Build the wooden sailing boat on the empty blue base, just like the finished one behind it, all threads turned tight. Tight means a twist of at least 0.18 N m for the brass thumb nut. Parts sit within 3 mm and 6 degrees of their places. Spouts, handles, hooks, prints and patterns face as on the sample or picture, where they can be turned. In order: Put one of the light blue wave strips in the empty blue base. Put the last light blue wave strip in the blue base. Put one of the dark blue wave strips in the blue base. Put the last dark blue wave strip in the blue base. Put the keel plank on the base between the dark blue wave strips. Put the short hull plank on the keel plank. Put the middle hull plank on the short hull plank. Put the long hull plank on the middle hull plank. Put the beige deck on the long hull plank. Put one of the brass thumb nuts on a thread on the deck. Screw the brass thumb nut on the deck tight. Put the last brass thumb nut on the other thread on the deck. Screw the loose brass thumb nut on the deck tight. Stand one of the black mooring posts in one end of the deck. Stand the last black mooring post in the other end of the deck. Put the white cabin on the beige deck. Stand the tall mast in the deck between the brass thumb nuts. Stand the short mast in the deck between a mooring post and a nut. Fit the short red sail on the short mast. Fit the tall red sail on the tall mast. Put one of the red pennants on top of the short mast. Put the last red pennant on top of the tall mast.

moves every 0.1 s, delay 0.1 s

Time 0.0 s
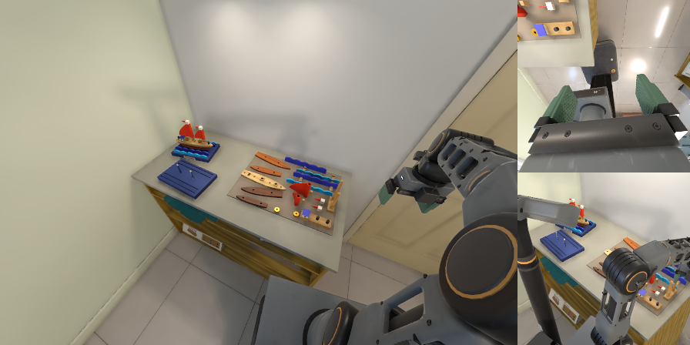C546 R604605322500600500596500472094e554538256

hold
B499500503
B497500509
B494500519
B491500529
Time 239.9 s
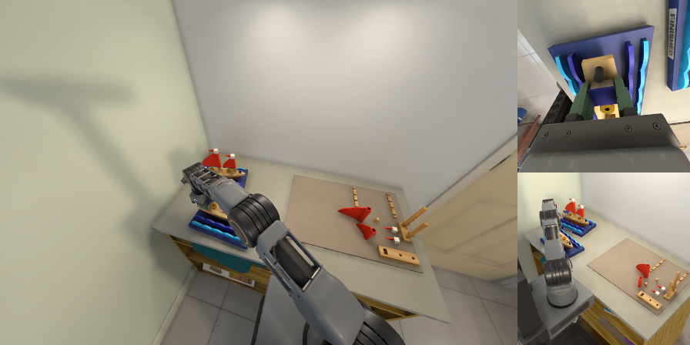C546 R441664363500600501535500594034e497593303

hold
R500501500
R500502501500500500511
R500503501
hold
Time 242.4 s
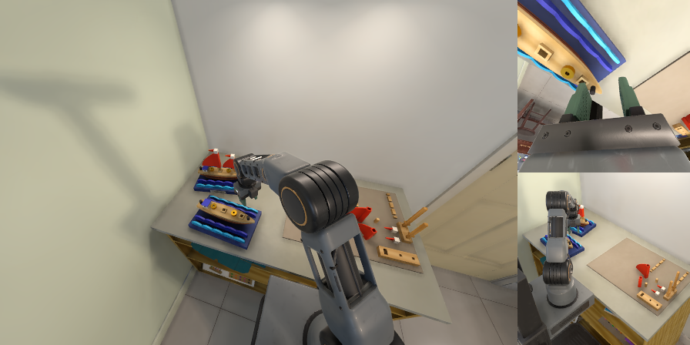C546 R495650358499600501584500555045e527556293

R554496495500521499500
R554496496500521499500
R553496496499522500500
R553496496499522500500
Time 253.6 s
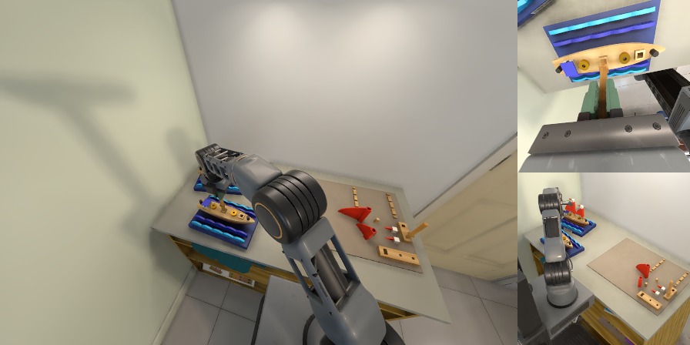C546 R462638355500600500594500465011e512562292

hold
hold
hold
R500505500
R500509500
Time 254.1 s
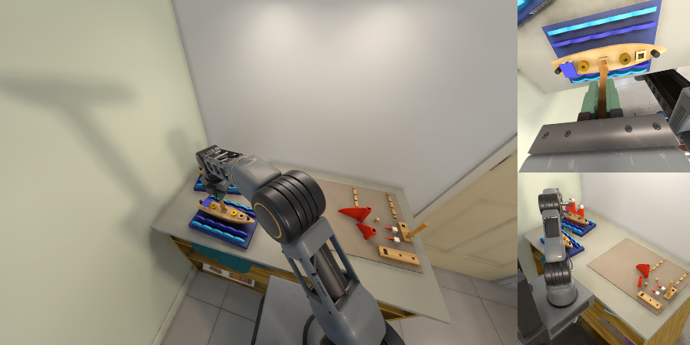C546 R462639355500600500594500465011e512563293

R500512500
R500511500
R500509500
R500509500
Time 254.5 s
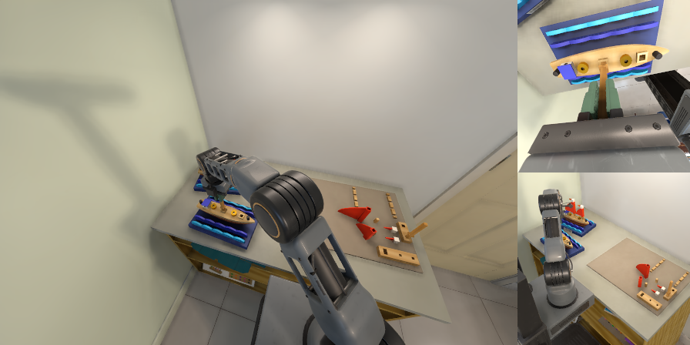C546 R461641355500600501594500465011e511563293

hold
hold
R500511500500500500500
R500514500
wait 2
R500509500
R500504500
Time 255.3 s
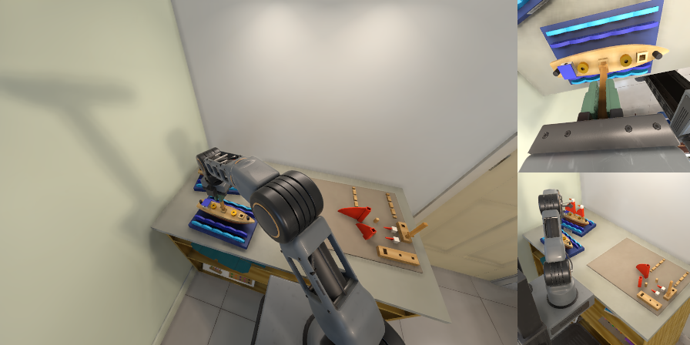C546 R461641355500600501594500465011e511563293

R500501500
R500499500
hold
hold
R500500500
R500502500500500500511
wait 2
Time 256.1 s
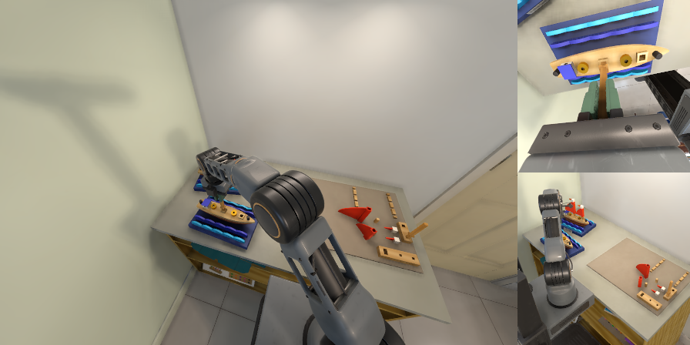C546 R462641355500600501594500465011e512563293

hold
hold
R501501500
hold
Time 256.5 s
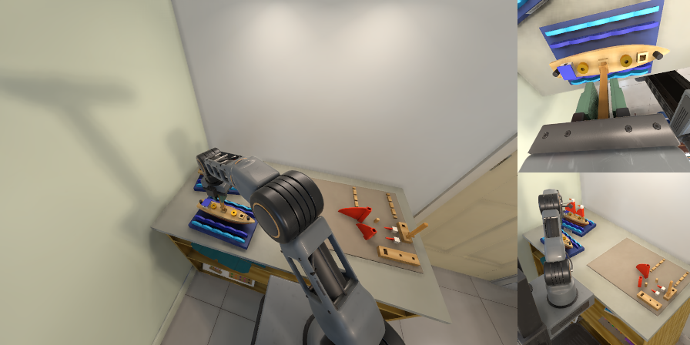C546 R462642355500600501594500465022e512563293

hold
hold
R500487500
R500474500
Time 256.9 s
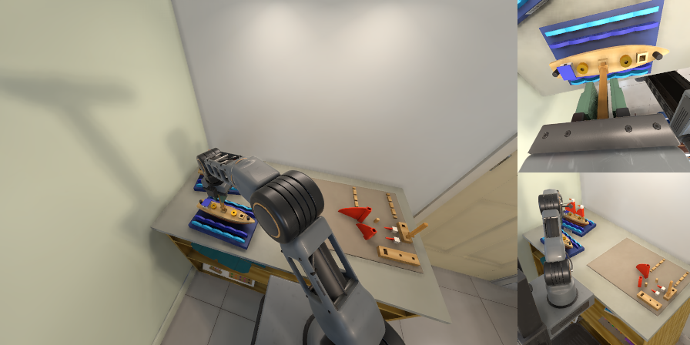C546 R462640355500600500594500465022e512562292

R500469500
R502469500500501500522
R511469499500502500500
R524470497500503500500
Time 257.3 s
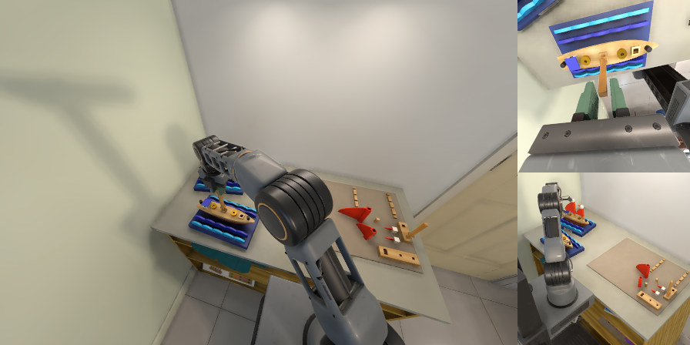C546 R464626355500600501593500464028e515558289

R540483495500506500500
R550498494500508500500
R555505494500509499500
R555505493500509499500
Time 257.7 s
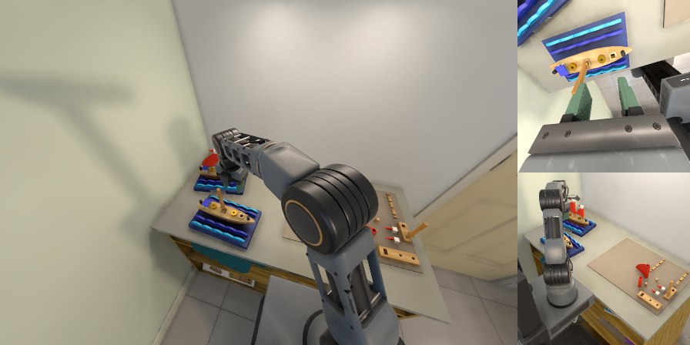C546 R484623352500600501589500454044e527549283

R555505493500510500500
R555505493500511500500
R555505494499512500500
R555505494499512499500
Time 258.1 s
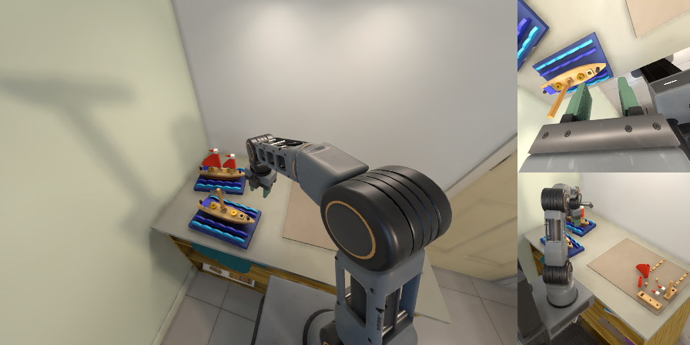C546 R505625350500600501582501442044e535545278

R555505494500513499500
R554505493500513500500
R554505493500514500500
R555505494500515499500
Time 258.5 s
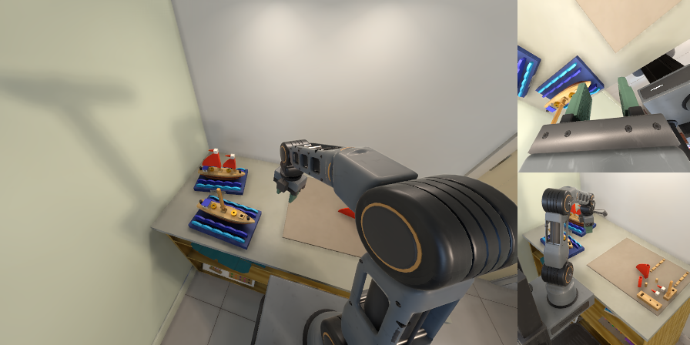C546 R532627346500600501567501425044e544541271

R555505494500515499500
R555506494500515499500
R555506494500516499500
R555505494500516500500
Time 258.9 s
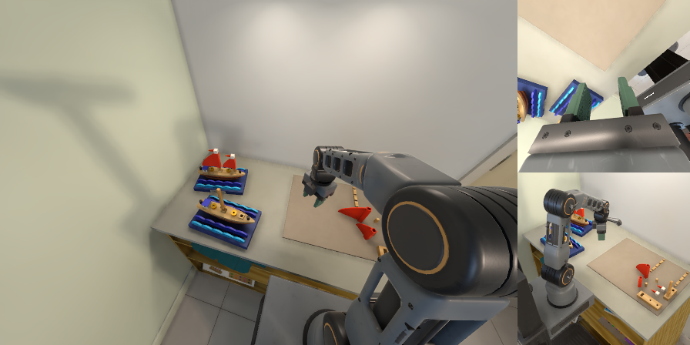C546 R556630343500600501548500412044e550540269

R555505494500516500500
R555505495500516499500
R555505495499515499500
R555506495499515499500
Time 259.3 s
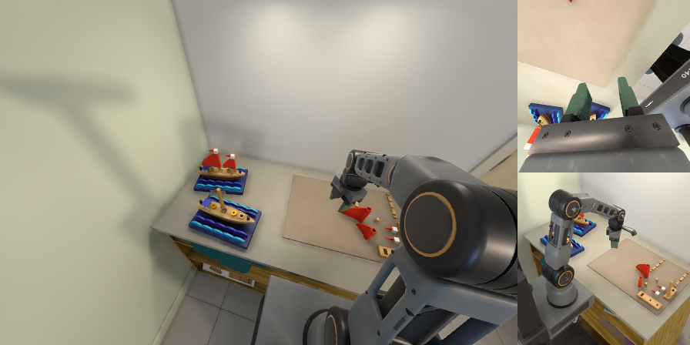C546 R580632340500600500526500403044e556541270

R556505495500514499500
R556505495500514500500
R556505495500514500500
R556506495500513499500
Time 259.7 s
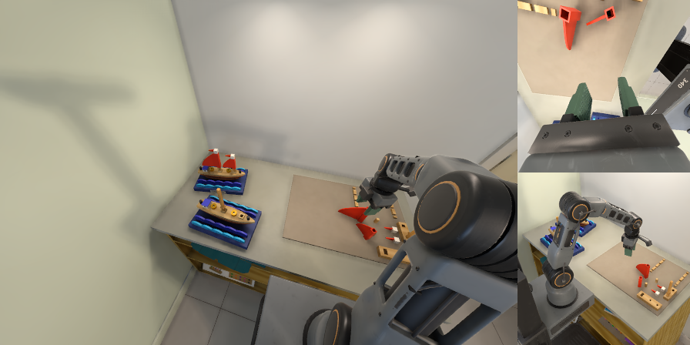C546 R604634338499600500504500400044e565544275

R555506495500512499500
R556506494500511499500
R556506495500511499500
R556505495500510499500
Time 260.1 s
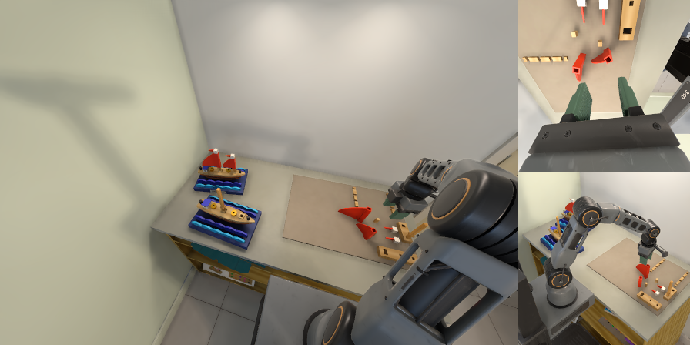C546 R628637335500600500487500401044e576550279

R555505495500509500500
R555506495500509500500
R554510495500508499500
R550514495500507499500
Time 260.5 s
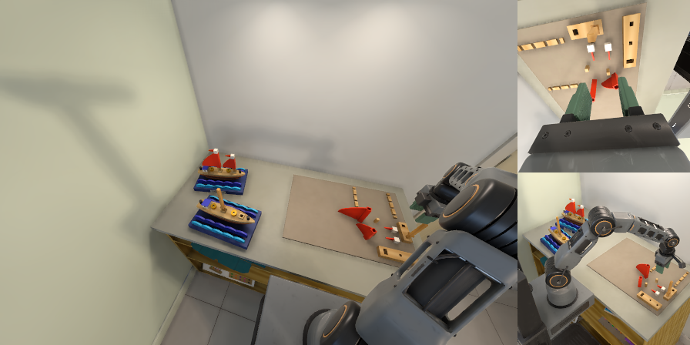C546 R651640332500600500474500404044e590559282

R534521497500505500500
R517526499
R506518500
R502506500500500499500
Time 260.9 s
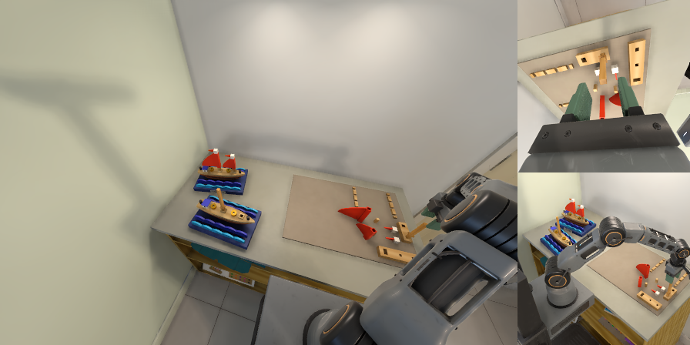C546 R661648331499600500469499405044e597567284

R500500501
R499500501
hold
hold
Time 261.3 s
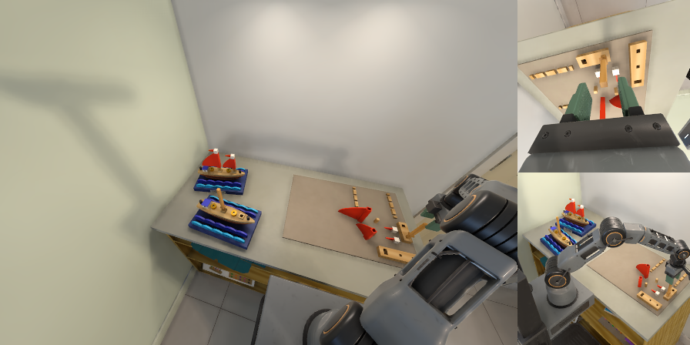C546 R661649331500600500469500405044e598567285

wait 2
R500510500
R501521500500499500500
R500527500
R500527500
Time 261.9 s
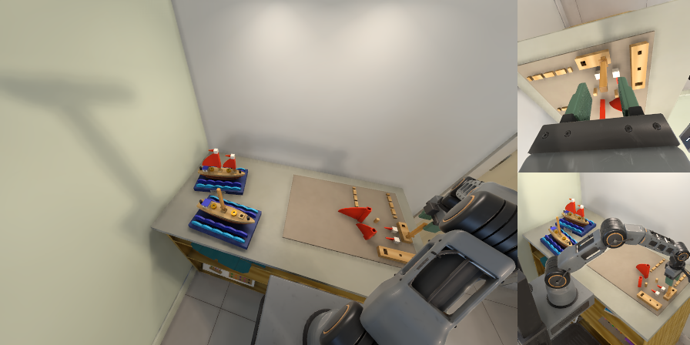C546 R661654331500600500470500405044e599570286

R500525500
R500522500
R500514500
hold
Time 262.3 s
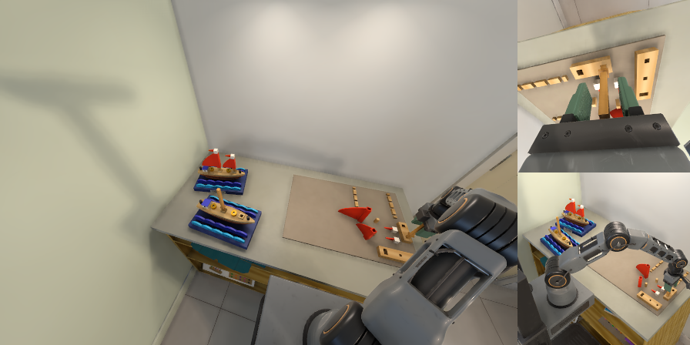C546 R661664331500600500470500405044e601574287

hold
R500499500500500500460
R500500500500500500460
R500500500500500500460
hold
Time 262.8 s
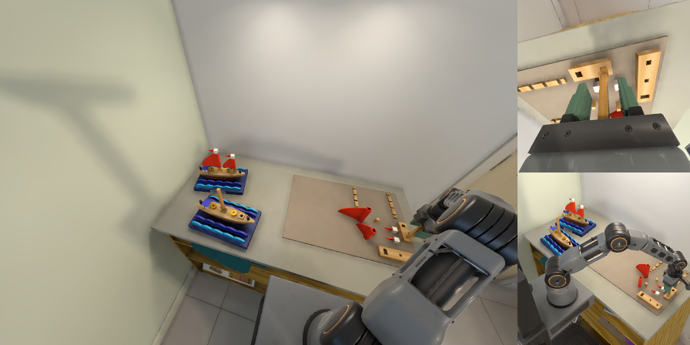C546 R661665331500600500470500405043e602574287

R500500500500500500461
hold
hold
hold
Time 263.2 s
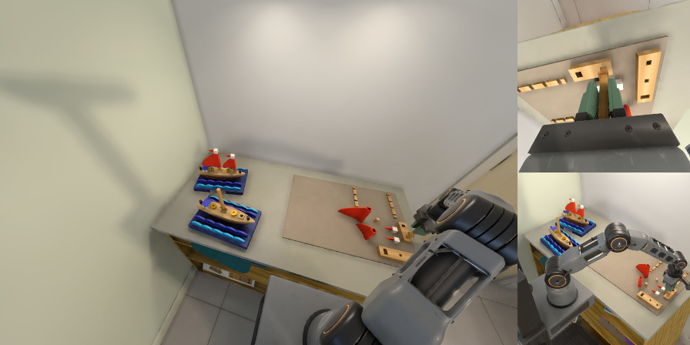C546 R661665331500600500470500405012e602574287

hold
hold
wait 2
R500487500
R499474500
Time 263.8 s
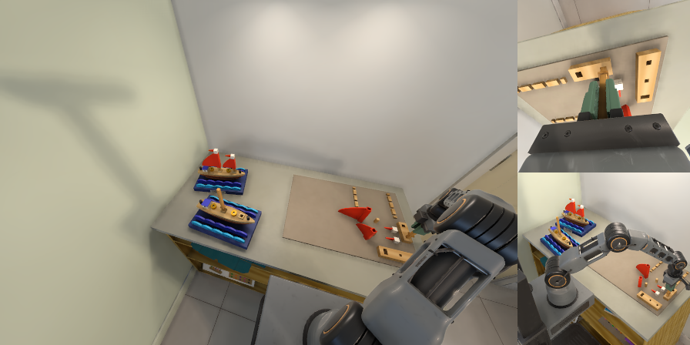C546 R661663331500600500470500405011e601573287

R495462501500499500500
R488459501500498500500
R474462502500496500500
R460471503500494500500
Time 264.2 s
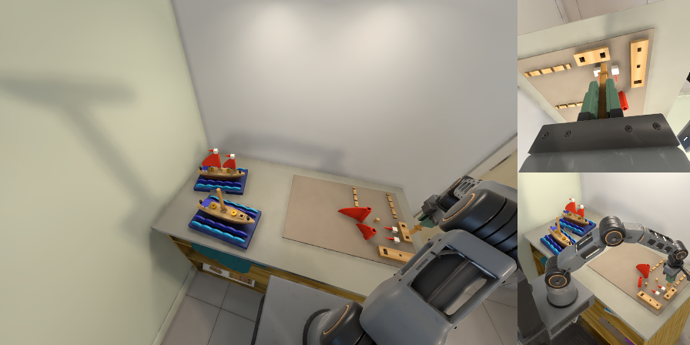C546 R657649331501600500472500404011e597566285

R451483505500492500500
R447492505500491501500
R446496505500491501500
R446497505500490501500
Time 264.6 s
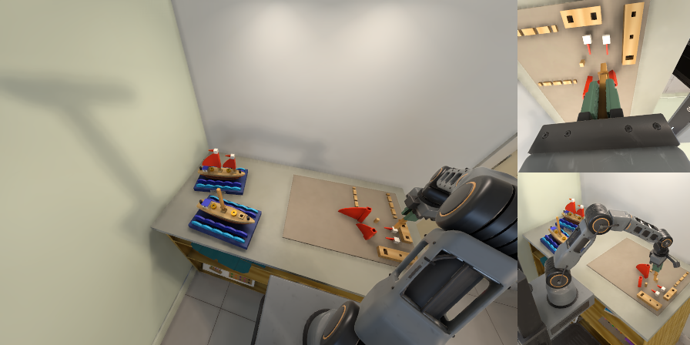C546 R633642334501600500486500401011e580552280

R446497505500489500500
R446497505500489500500
R446496505500488501500
R446496504500487501500
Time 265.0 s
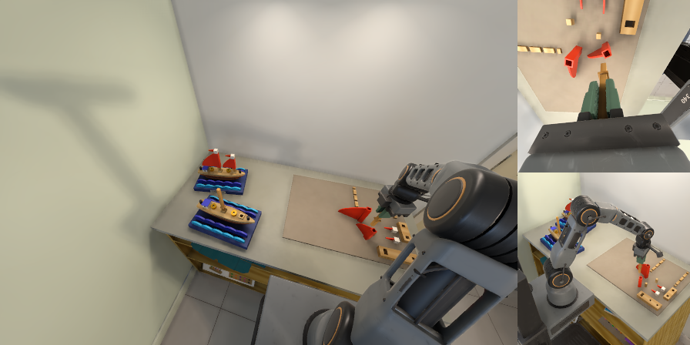C546 R610640336501600500503500400011e568546277

R446497505500487501500
R445497505500486500500
R446497505500485500500
R446497505500485501500
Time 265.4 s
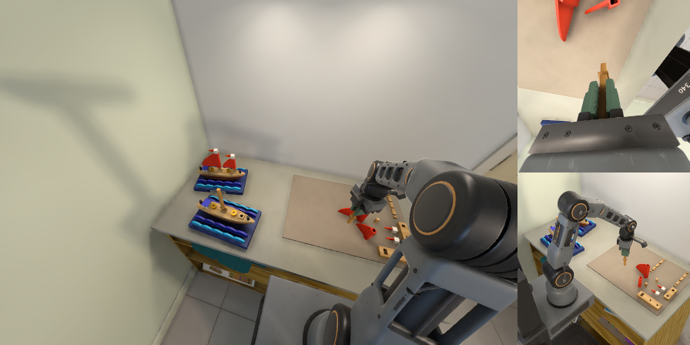C546 R589639338501600500521500402011e561543273

R446497506500484501500
R446496506500484501500
R446496505500484501500
R446497505500483500500
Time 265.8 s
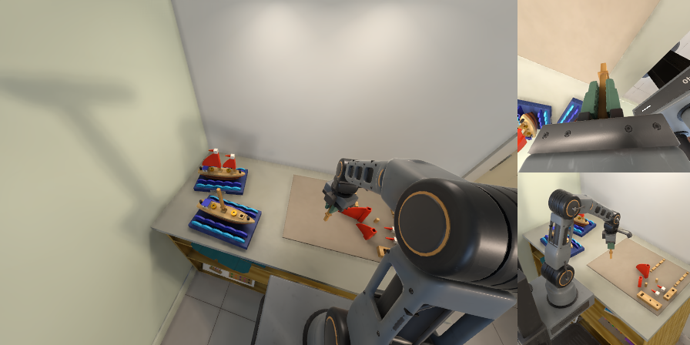C546 R562637340500600501546500411011e552541270

R446497506500483500500
R446497506500483501500
R446497506499483501500
R446497506499484501500
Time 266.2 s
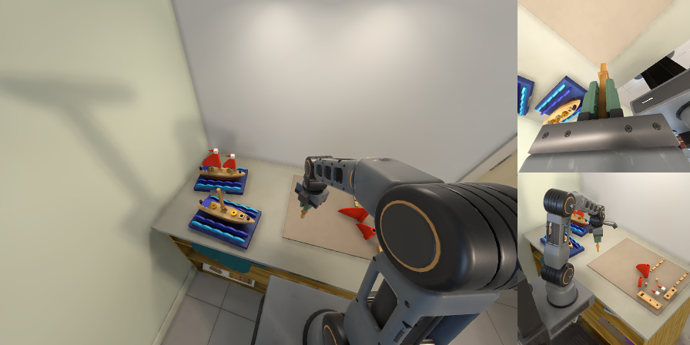C546 R539636342501600500567500426011e546541271

R445497506500485501500
R445496506500485501500
R445497506500485500500
R445497506500486500500
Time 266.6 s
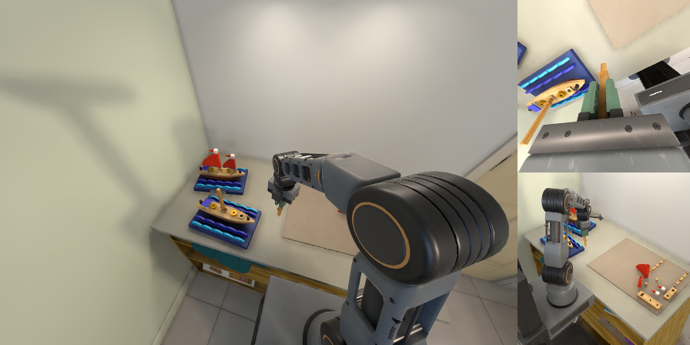C546 R518634344500600500580500440011e541542274

R445497506500487501500
R446497506500487501500
R447500506500488501500
R450506506500490501500
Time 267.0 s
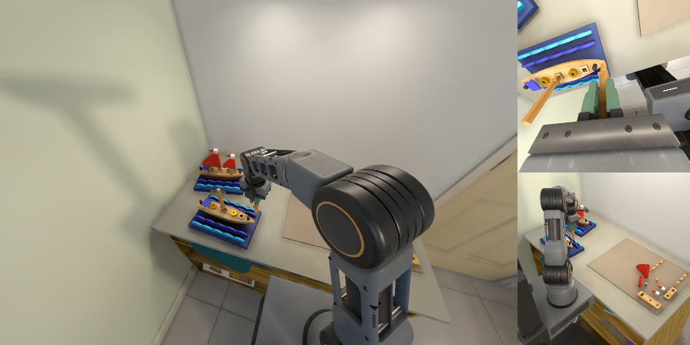C546 R492633346500600500591500459011e530547280

R466516504500493500500
R483524502
R494517501501499501500
hold
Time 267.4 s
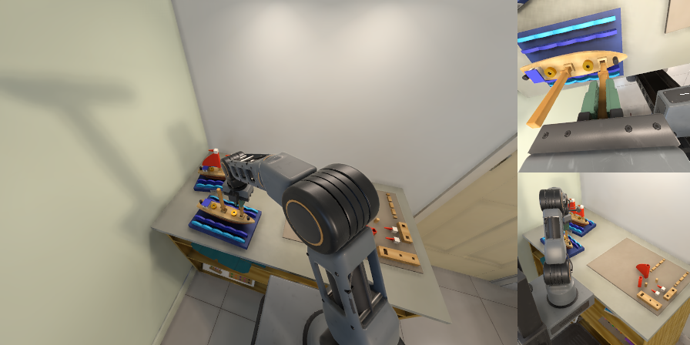C546 R482641347500600500594500465011e524551285

R500500500
hold
hold
hold
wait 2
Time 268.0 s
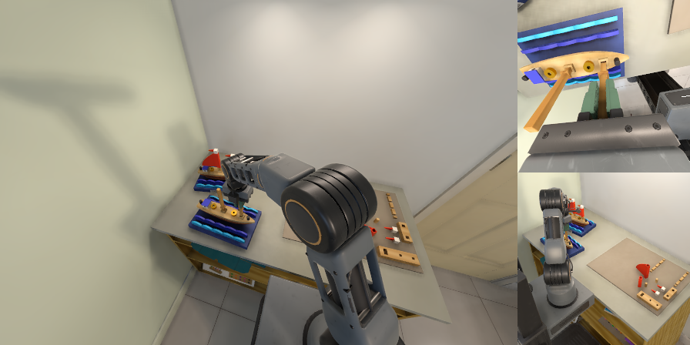C546 R482641347500600501594500465011e524551285

hold
R500503500
R500507500
R500509500
R500508500
R500508500
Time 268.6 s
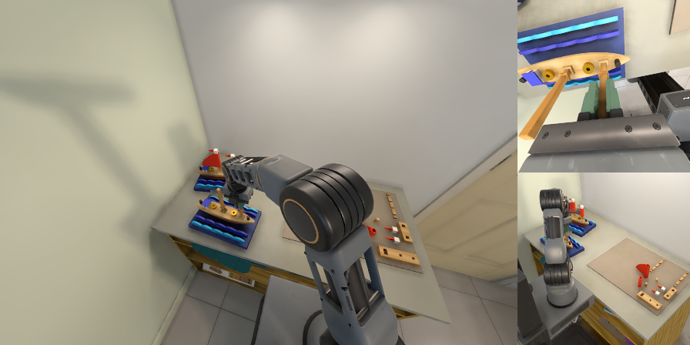C546 R482644347500600501594500465011e523552286

R500508500
R500506500
hold
hold
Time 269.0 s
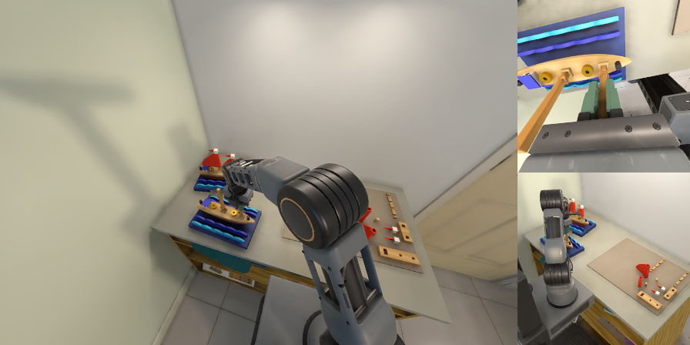C546 R482646347500600501594500465011e522553287

hold
R500506501
R500511500
R500513500
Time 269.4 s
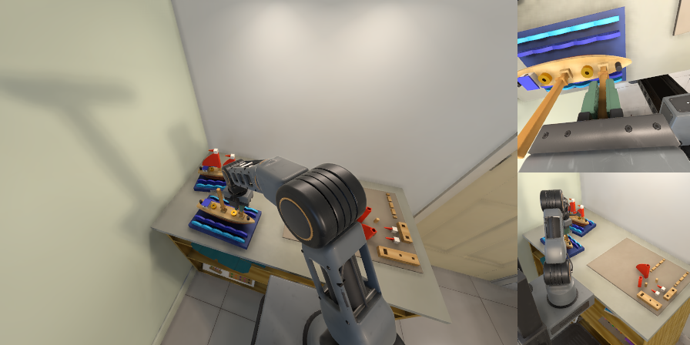C546 R482648348500600500594500465011e522554288

R500513500
R500514500
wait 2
R500509500
R500504500
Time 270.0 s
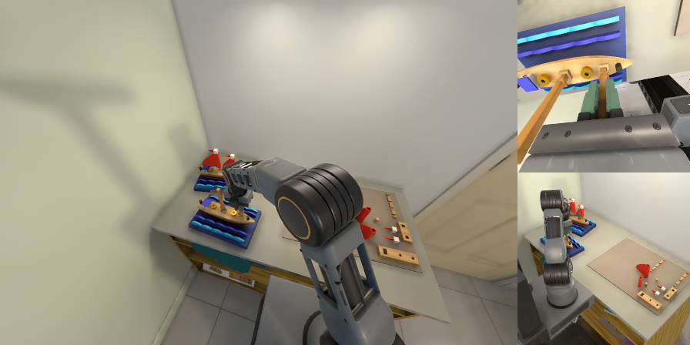C546 R481648348500600501594500465011e521554288

R500501500
R500499500
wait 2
R500501500
R500502500500500500511
R500503500
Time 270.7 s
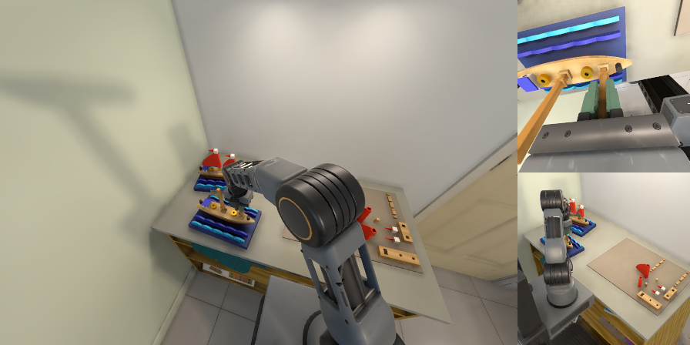C546 R482648348500600501594500465011e522554288

hold
hold
hold
hold
